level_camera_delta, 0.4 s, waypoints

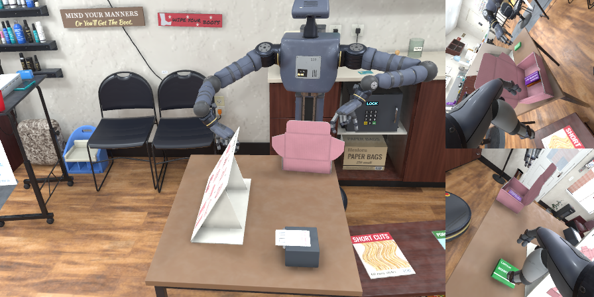R -39 926 1625, 0 100 -1, 93 -1 -36, 66, tips 15 6 125, 24 87 125, 7 88 126, -9 40 66, -21 39 60. L 494 857 1618, 2 97 -26, 100 0 9, 87, tips 15 5 125, 23 -97 126, 6 -97 125, -10 -40 66, -21 -39 60. Base. Camera 1828, -3 49 87, 100 6 0

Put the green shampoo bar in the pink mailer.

R473576489500501501500t500500500i500500500m500500500r500500500l501500500 L500500500500500500501t500500500i500500500m500501500r500500500l500500500 B500500500
